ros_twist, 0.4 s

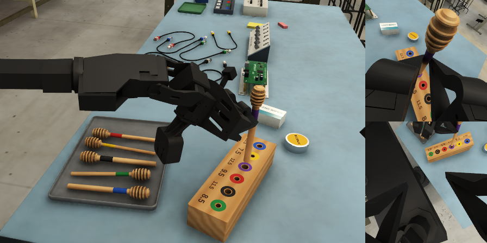R 271 -291 296, 9 53 -85, 96 -27 -7, 66. L 434 -153 156, 55 -62 -57, -74 -67 1, 11. Camera -79 -179 488, 80 22 -56, 29 -96 4

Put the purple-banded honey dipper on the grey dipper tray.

right_twist: {linear: {x: 0.000, y: 0.000, z: 0.000}, angular: {x: 0.00, y: 0.00, z: 0.00}}
right_gripper: {position: 0.066}
left_twist: {linear: {x: 0.016, y: 0.047, z: 0.005}, angular: {x: -0.32, y: 0.43, z: 0.29}}
left_gripper: {position: 0.000}
